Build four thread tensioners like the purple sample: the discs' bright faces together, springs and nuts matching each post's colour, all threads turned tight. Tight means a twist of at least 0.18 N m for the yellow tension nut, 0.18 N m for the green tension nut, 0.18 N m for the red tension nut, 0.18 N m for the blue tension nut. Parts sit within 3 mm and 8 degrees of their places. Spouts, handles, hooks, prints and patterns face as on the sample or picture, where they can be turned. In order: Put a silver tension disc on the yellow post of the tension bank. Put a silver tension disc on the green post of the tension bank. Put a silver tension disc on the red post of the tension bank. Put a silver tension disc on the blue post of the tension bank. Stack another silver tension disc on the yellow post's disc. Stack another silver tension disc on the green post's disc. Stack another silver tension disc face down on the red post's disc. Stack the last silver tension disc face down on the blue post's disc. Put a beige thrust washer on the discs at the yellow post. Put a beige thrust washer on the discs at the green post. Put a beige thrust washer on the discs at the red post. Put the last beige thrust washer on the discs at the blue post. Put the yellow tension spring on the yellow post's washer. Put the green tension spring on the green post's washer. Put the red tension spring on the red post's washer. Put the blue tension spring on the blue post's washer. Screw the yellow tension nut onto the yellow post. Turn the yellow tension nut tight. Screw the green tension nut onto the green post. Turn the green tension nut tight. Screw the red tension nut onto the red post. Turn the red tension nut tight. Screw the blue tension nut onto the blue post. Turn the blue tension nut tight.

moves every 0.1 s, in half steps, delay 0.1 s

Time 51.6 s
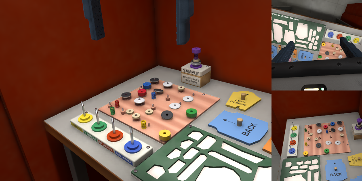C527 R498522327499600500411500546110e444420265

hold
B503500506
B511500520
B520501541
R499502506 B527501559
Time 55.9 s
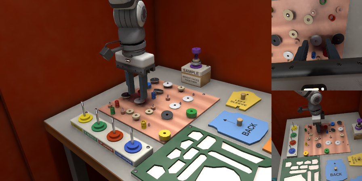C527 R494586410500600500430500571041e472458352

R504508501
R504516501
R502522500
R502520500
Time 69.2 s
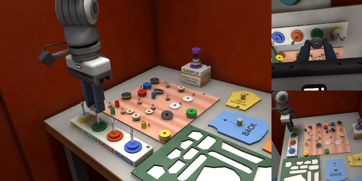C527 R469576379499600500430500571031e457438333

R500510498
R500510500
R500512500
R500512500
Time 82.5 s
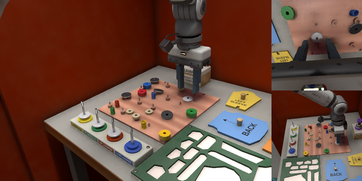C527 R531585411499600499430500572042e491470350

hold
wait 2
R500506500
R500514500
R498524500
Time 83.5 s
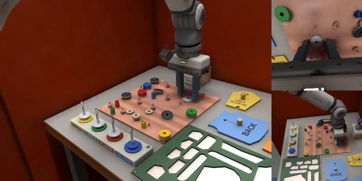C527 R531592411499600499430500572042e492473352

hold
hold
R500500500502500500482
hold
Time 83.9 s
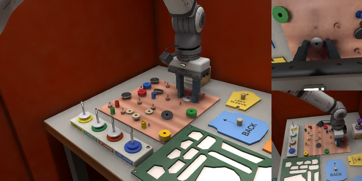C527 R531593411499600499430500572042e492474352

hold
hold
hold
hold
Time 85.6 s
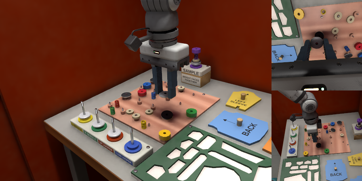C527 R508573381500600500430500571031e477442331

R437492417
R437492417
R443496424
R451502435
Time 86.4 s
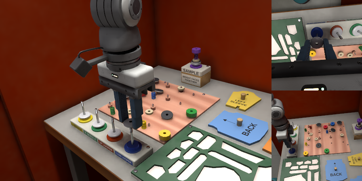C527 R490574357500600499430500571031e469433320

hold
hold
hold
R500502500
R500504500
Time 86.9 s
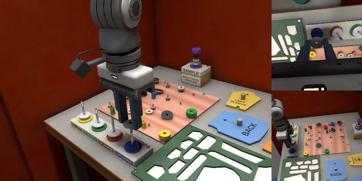C527 R490574357500600499430500571031e469433321

R500508500
R500510500
R500510500
R500510500
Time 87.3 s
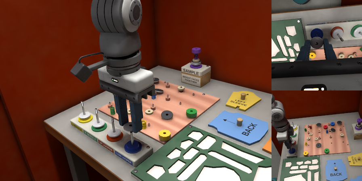C527 R490577357500600499430500571031e470434322

R500510500
R500510498
R500512498
R500512500
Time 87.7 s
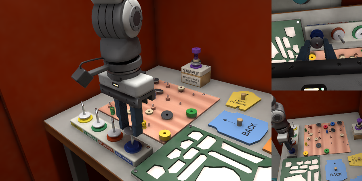C527 R490579357500600499430500571031e471435324

R500510500
R500500500
hold
hold
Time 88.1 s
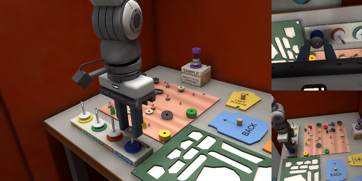C527 R490579357500600499430500571031e471436324

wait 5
R500500502
hold
hold
R500502500
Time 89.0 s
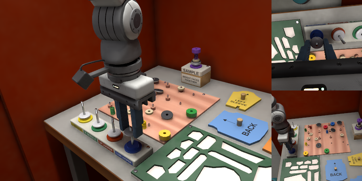C527 R490579357500600499430500571031e471436325

R500504500
R500508500
R500510498
R500510498
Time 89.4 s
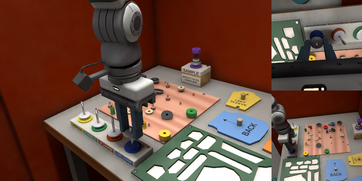C527 R490581357500600499430500571031e472437326

R500510500
R500510500
R500512500
R500512500
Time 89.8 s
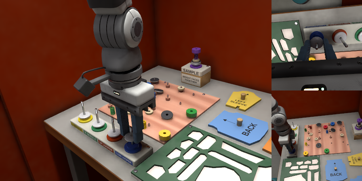C527 R490583357500600499430500571031e473438328

R500510500
R500510500
R500510500
R500510500
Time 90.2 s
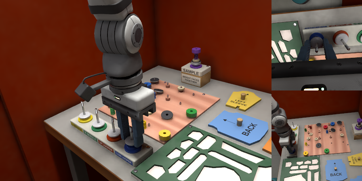C527 R490586357500600499430500571031e474440330

R500508500
hold
hold
hold
R500500500500500502510
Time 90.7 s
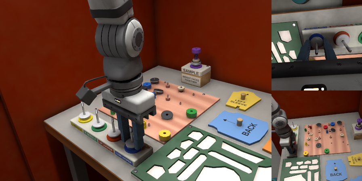C527 R490587357500600499430500571031e474440330

hold
hold
hold
R500494498
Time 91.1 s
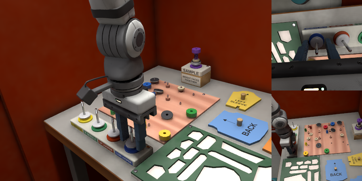C527 R490587357499600499430500571041e475441330

R500484498
R500466500
R501444504
R499438523
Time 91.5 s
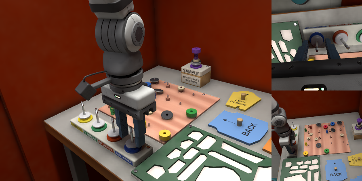C527 R490582357499600499430500571041e471436325

R494454559
R490478588
R491498600
R491508600
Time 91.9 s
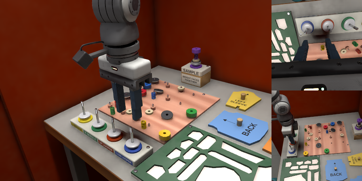C527 R489573371499600499430500571041e467437328

R489512601502500500500
R489514603
R491514602
R491512600
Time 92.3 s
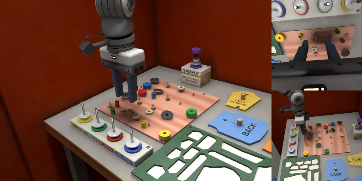C527 R487576394499600499430500571041e467446341

R491512600
R490518594
R491526582
R495528560
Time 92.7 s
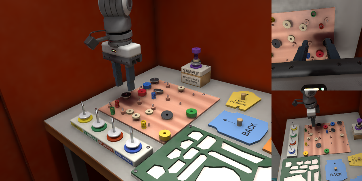C527 R485580415499600499430500571041e466457353

R499526531
R500520508
hold
hold
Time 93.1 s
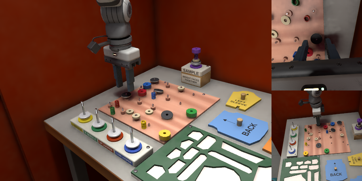C527 R484585421499600500430500571041e466462356

R500500500
R500500500500502498500
hold
R500500498500500500500
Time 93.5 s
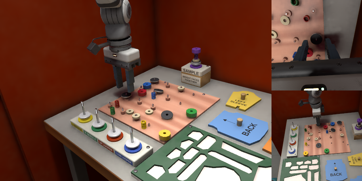C527 R484585421500600500430500572041e466462356

R500502498
R502506500
R500512500
R500520498
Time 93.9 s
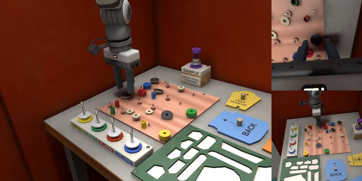C527 R484587421500600500430500571041e466463357

R500522498
R502518500
R502510500
R500504500
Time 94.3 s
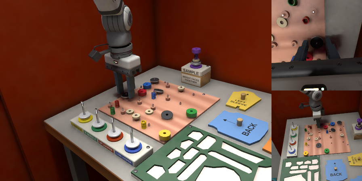C527 R485590421500600500430500571041e467465358

hold
R500500500500500500482
hold
hold
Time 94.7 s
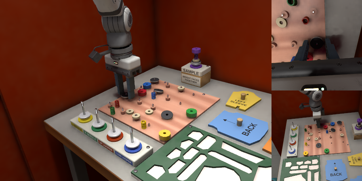C527 R485591421500600499430500572032e467465358

hold
R500494500
R500486500
R498472498
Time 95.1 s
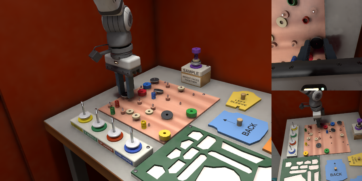C527 R485589421500600500430500572031e466464358

R495452495
R484440481
R467442460
R448452442
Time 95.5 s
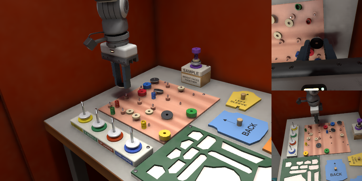C527 R481578416500600500430500572031e463455351

R440466431
R437478428
R435486428
R438490430498498502500
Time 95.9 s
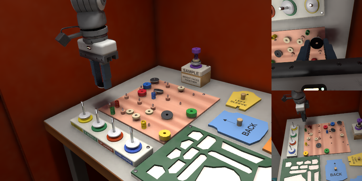C527 R467573401500600500430500572031e455443341

R445496436
R459502452
R476510474500500500500
R490512490
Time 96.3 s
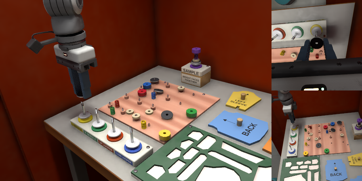C527 R458573390500600500429500571031e451439336

R497508497
hold
hold
hold
R500502500
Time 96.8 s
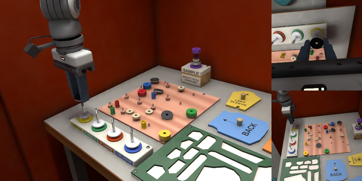C527 R458574390499600500430500571031e451439337

R500506500
R500508498
R500510498
R500510500
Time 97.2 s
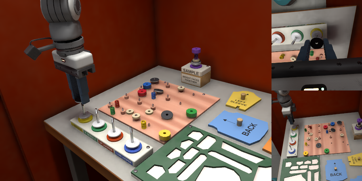C527 R457576390499600500430500571031e451440338

R500510500
R500510500
R500510500
R500510500
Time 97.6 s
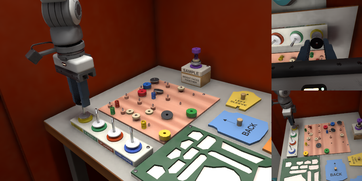C527 R457578390499600499430500571031e451442339

R500512500
R500512500
R500500500
hold
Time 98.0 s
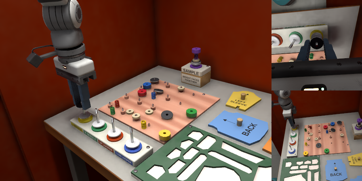C527 R457579390500600500430500571031e451442340

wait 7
R502500500
hold
R502502500
hold
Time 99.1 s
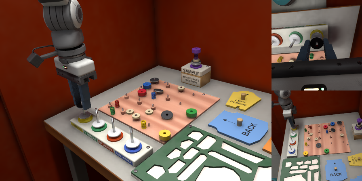C527 R458580390499600500429500571031e452442341

R500504500
R500508500
R500510500
R500510500
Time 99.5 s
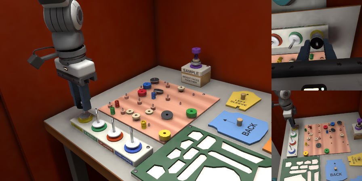C527 R458581390499600499430500571031e452443342

R500510498
R500512500
R500512500
R500510500
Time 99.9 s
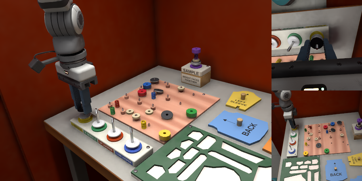C527 R458584390499600500430500571031e452445343

R500510498
R500510500
R500508500
hold
